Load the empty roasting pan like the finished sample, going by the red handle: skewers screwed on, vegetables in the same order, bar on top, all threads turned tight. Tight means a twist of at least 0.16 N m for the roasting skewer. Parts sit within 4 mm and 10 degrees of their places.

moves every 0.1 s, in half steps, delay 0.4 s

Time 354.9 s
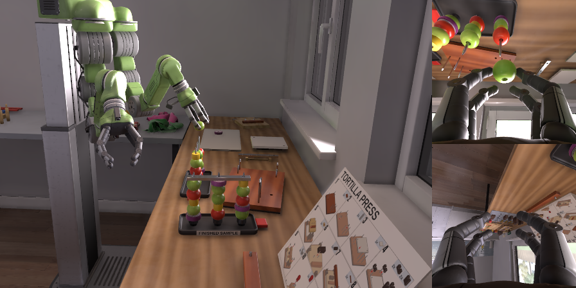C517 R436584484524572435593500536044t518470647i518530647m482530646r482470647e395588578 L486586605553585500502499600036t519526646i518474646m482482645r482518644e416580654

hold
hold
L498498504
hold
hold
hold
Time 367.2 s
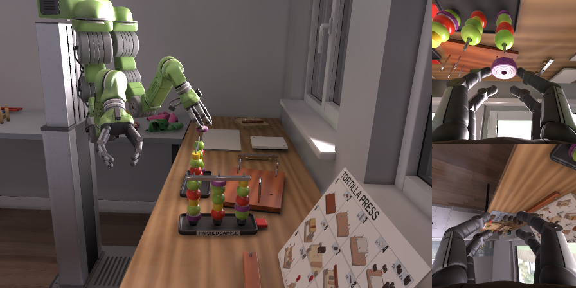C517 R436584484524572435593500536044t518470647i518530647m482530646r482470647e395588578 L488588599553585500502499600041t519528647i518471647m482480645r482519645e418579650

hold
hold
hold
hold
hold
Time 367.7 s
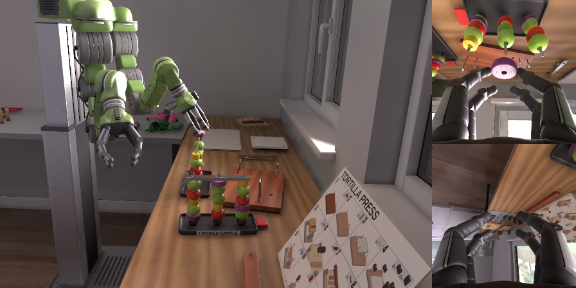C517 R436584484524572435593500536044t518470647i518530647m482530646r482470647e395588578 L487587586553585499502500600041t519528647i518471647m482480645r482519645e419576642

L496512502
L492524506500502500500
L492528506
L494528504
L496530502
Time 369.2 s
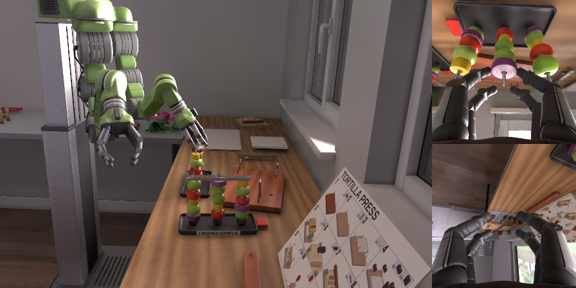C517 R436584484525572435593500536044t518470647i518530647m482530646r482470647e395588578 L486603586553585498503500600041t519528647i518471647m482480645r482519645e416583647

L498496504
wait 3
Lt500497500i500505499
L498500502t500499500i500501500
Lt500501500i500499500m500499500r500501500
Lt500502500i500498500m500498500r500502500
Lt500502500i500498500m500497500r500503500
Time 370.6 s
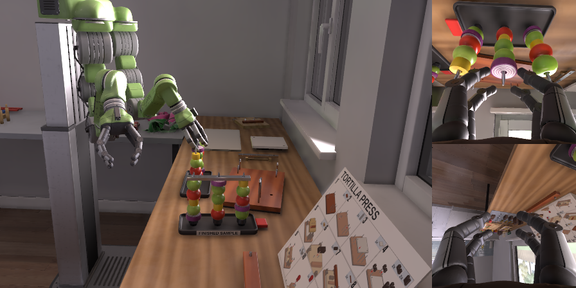C517 R436584484525572435593500536044t518470647i518530647m482530646r482470647e395588578 L486603587553585498503500600046t519530647i518468647m482478645r482522645e416583647

L517456578r500503500
L526476600
L528488614502498500500m500499500
L528492618
L528494616
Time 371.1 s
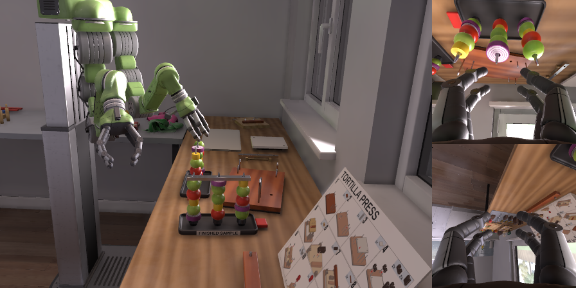C517 R436584484525572435593500536044t518470647i518530647m482530646r482470647e395588578 L487590593553585498503501600056t519536647i518464646m482465646r482535646e418580649

L530494616502498500500
L528494616
L528494616500498500500
L526494612500496500500
L524494602
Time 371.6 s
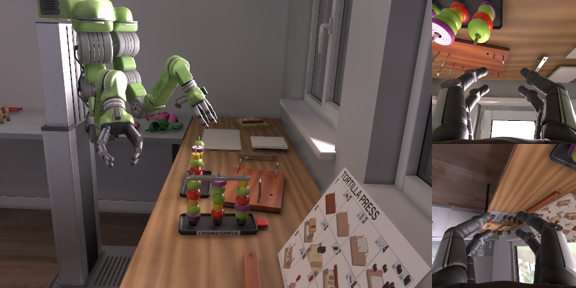C517 R436584485525572435593500536044t518470647i518530647m482530646r482470647e395588578 L495588623553585498503501600056t519536647i518464646m482464647r482535646e419585665

L517496578
L511496552
L504496528
L500498510
hold
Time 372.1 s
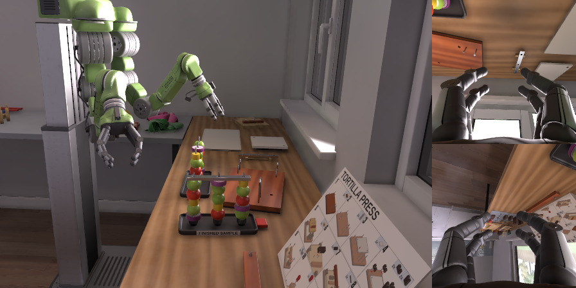C517 R436584485525572435593500536044t518470647i518530647m482530646r482470647e395588578 L503586652553585499501501600056t519536647i518464646m482464647r482535646e419586676

hold
hold
B507507499
B518517497
B529527494
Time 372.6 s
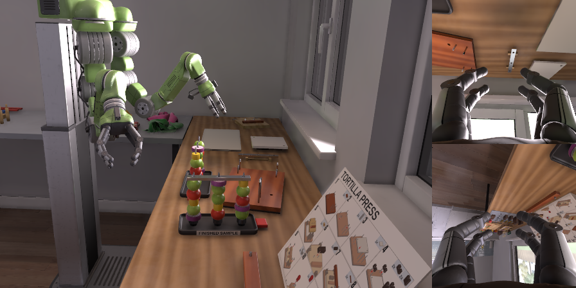C517 R436584484525572435593500536044t518470647i518530647m482530646r482470647e395588578 L504586657553585499501500600056t519536647i518464646m482464647r482536646e420586677

R510494514498500500500 B533531494
R512496512 B530528495
B520519497
hold
hold
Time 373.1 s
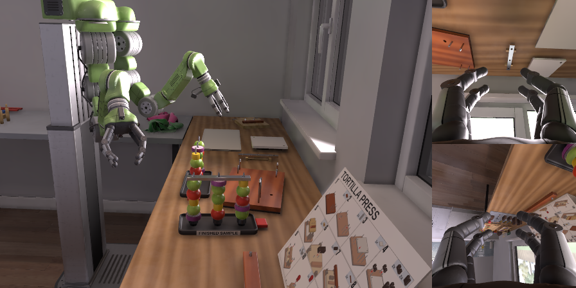C517 R442584491524572435594500535044t518470647i518530647m482530646r482470647e404588588 L512585663553585499502500600056t519536647i518464646m482464647r482536646e431586686

hold
hold
hold
hold
hold
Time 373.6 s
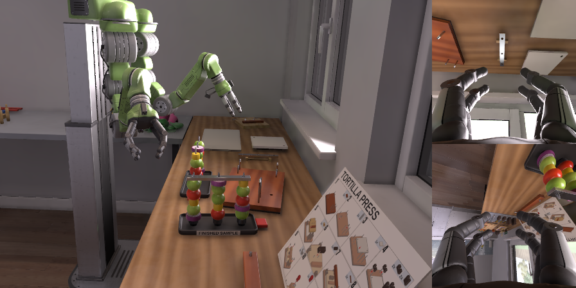C517 R449584498524572435594500534044t518470647i518530647m482530646r482470647e409588592 L520586669553585498503500600056t519536647i518464646m482464647r482536646e436586690

hold
hold
hold
L514514499500500508500t500496500i500504500m500504500r500497500
L536534501501500518500t500494500i500505500m500505500r500495500
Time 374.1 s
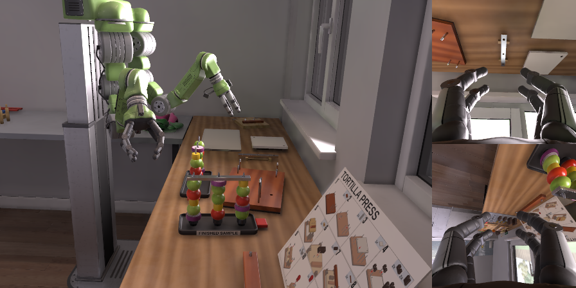C517 R450584498523572435594500534044t518470647i518530647m482530646r482470647e409588592 L521586669552585498503500600056t519536647i518464646m482464647r482536646e436586690

R504498504 L558554500501500526500m500505500
L570568499501500532500t500495500i500505500m500505500r500496500
L578576497501502536500i500505500m500505500r500495500
L580578495501502538500t500498499i500501500m500502499r500499500
L576574497501500538500t500494499i500506499m500507499r500493499
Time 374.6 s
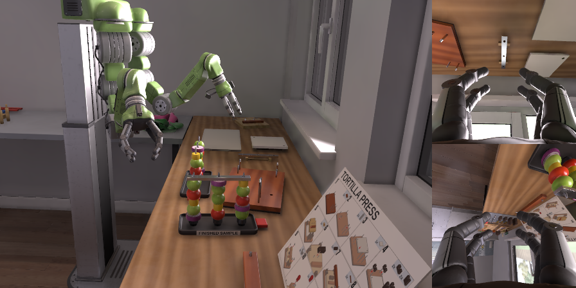C517 R448584497524572435594500534044t518470647i518530647m482530646r482470647e409588592 L525591668545589499502500600048t519531647i518467646m482467647r482532646e444584689

L568568498499500534500t500499500i500502500m500501500r500498500
L552552500499500524500t500497500i500504500m500504500r500496500
L534534499499500514500t500502501i500499501m500498501r500501501
L516516499498500506500t500502500
Li500499500m500498500
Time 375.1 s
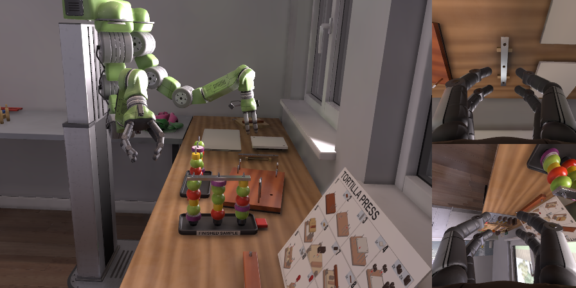C517 R449584497524572435594500534044t518470647i518530647m482530646r482470647e409588592 L545612667510599501503499600036t519525646i518473646m482474646r482526646e469569685

hold
hold
hold
hold
L498500504
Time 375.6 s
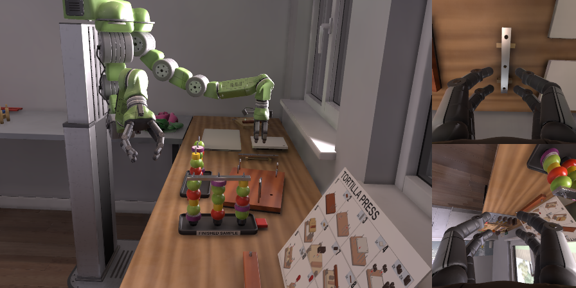C517 R449584497524572435594500534044t518470647i518530647m482530646r482470647e409588592 L552619666500600500503500600038t519527647i518473647m482473647r482526647e477562685

L498500504
hold
L498498502
hold
hold
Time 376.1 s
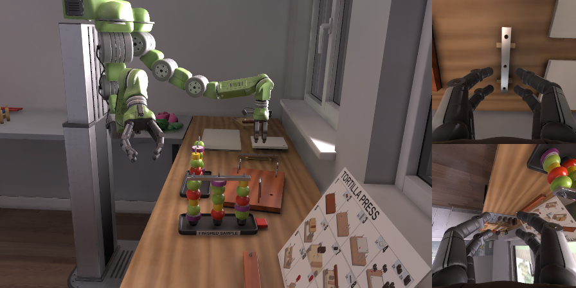C517 R449584497524572435594500534044t518470647i518530647m482530646r482470647e409588592 L552619667500600500503500600038t519527647i518473646m482473646r482526647e476562685

L498520502
L498544504
L498564506
L498572506
L496564504
L498546502
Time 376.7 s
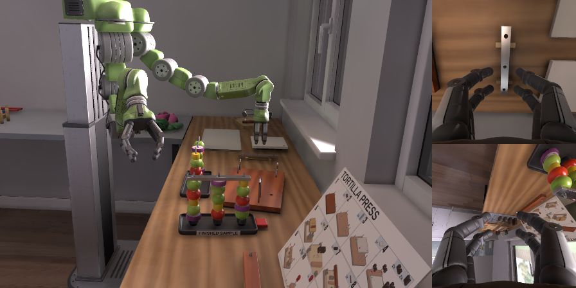C517 R449584497524572435594500534044t518470647i518530647m482530646r482470647e409588592 L552625667500600500503500600038t519527647i518473646m482473646r482526647e477562685

L498522500
L498506500
hold
hold
hold
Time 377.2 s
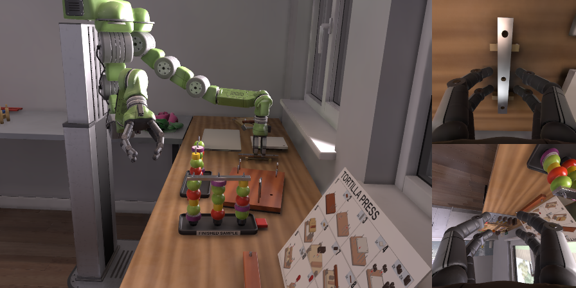C517 R449584497524572435594500534044t518470647i518530647m482530646r482470647e409588592 L552638667500600500503500600038t519527647i518473646m482473646r482526647e478562685

hold
L496498504
L496498504502500500500
hold
L498496500500500500500
hold
L496498502
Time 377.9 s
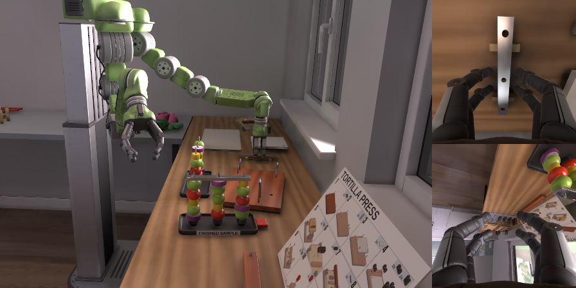C517 R449584497524572435594500534044t518470647i518530647m482530646r482470647e409588592 L552638668500600500503500600038t519527647i518473646m482473646r482526647e477562685

L496500502t500495500i500505500m500505500r500494500
L496504502498500500500t500489500i500511500m500511500r500488500
L496504500t500488500i500512500m500512500
Lt500496499i500506499m500506499r500493498
Lt500487494i500520491m500520491r500479490
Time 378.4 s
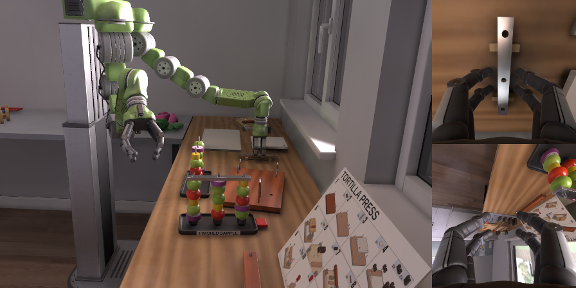C517 R449584497524572435594500534044t518470647i518530647m482530646r482470647e409588592 L552638667500600500503500600036t519526647i518474646m482474646r482525647e477562685

L496500502t500475487i500535480m500535480r500464479
Lt500470483i500541474m500541474r500458473
Li500541474m500541474r500458473
hold
hold
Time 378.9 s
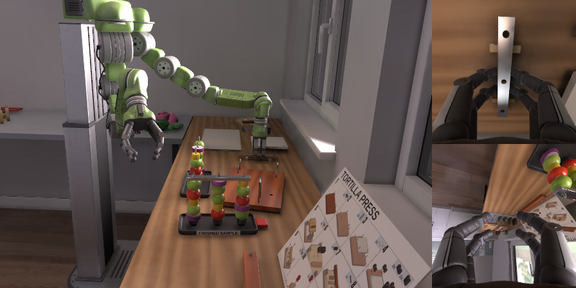C517 R449584497524572435594500534044t518470647i518530647m482530646r482470647e409588592 L551639667500600500503500600016t519516645i518484645m482484645r482516646e477562685

L498484502i500541473m500541473
L498460502
L494432498500502500500
L486408491500508500500
L471404471500522500500
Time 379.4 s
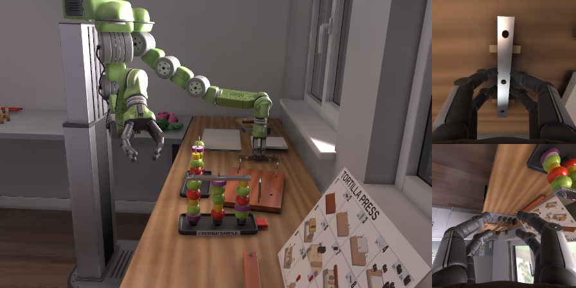C517 R449584497524572435594500534044t518470647i518530647m482530646r482470647e409588592 L551638667500600500503500600015t519515645i518484645m482484645r482515645e477562685

L448418446500538500500
L429436425500552502500
L419448413500560502500
L415454407500564502500
L411456407500566502500
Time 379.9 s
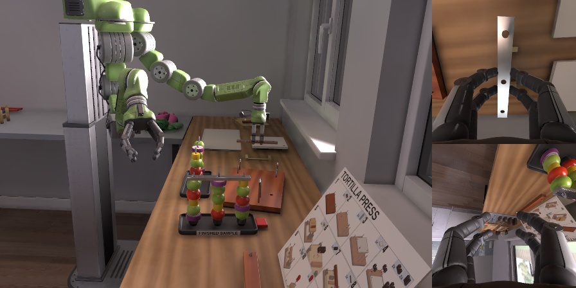C517 R449584498524572435594500534044t518470647i518530647m482530646r482470647e409588592 L546617661501600499519500598015t519515645i518484645m482484645r482515645e472566683

L411456409500566500500
L409456409500568500500
L409456411500568502500
L407456411500566502500
L407458413500564502500
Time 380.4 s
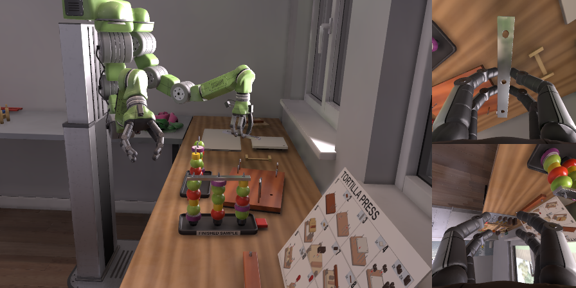C517 R449584497524572435594500534044t518470647i518530647m482530646r482470647e409588592 L523605637501600499570500572015t519515645i518484645m482484645r482515645e459567673

L407458415500564502500
L407462415500556502500
L409470415500542500500
L413480417500526500500
L417490421
